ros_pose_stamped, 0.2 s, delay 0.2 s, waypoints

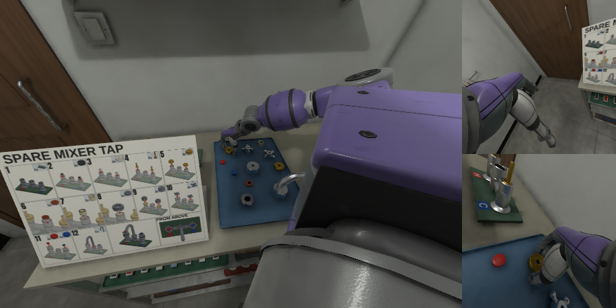R 404 -532 19, 0 0 -100, 96 -27 0, 48, tips 15 15 124, 24 78 125, 6 78 125, -10 40 66. L 401 291 319, 0 0 -100, -100 0 0, 96, tips 15 12 123, 21 -106 124, 4 -106 125, -13 -107 122. Base. Head -60 43. Camera 123 -72 484, 37 -64 -68, -86 -51 0
right_pose: {position: {x: 0.4045, y: -0.5322, z: 0.0186}, orientation: {x: -0.798, y: -0.603, z: 0.000, w: 0.001}}
right_gripper: {position: 0.0477}
right_thumb: {thumb_x: 0.0153, thumb_y: 0.0154, thumb_z: 0.1245}
right_index: {index_x: 0.0237, index_y: 0.0780, index_z: 0.1254}
right_middle: {middle_x: 0.0060, middle_y: 0.0782, middle_z: 0.1249}
right_ring: {ring_x: -0.0101, ring_y: 0.0403, ring_z: 0.0661}
left_pose: {position: {x: 0.4014, y: 0.2908, z: 0.3193}, orientation: {x: 0.707, y: -0.707, z: 0.002, w: 0.000}}
left_gripper: {position: 0.0960}
left_thumb: {thumb_x: 0.0151, thumb_y: 0.0120, thumb_z: 0.1231}
left_index: {index_x: 0.0211, index_y: -0.1057, index_z: 0.1242}
left_middle: {middle_x: 0.0040, middle_y: -0.1062, middle_z: 0.1253}
left_ring: {ring_x: -0.0125, ring_y: -0.1069, ring_z: 0.1215}
base: {forward: 0.0000, left: 0.0000, turn_left: 0.000}
head: {pan: -1.038, tilt: 0.742}

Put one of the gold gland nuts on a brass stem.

right_pose: {position: {x: 0.4044, y: -0.5320, z: 0.0185}, orientation: {x: -0.796, y: -0.605, z: 0.002, w: -0.001}}
right_gripper: {position: 0.0375}
right_thumb: {thumb_x: 0.0153, thumb_y: 0.0205, thumb_z: 0.1245}
right_index: {index_x: 0.0236, index_y: 0.0731, index_z: 0.1254}
right_middle: {middle_x: 0.0060, middle_y: 0.0742, middle_z: 0.1249}
right_ring: {ring_x: -0.0101, ring_y: 0.0403, ring_z: 0.0657}
left_pose: {position: {x: 0.4015, y: 0.2909, z: 0.3194}, orientation: {x: 0.707, y: -0.707, z: 0.000, w: 0.000}}
base: {forward: 0.0002, left: 0.0001, turn_left: 0.000}
head: {pan: -1.037, tilt: 0.742}
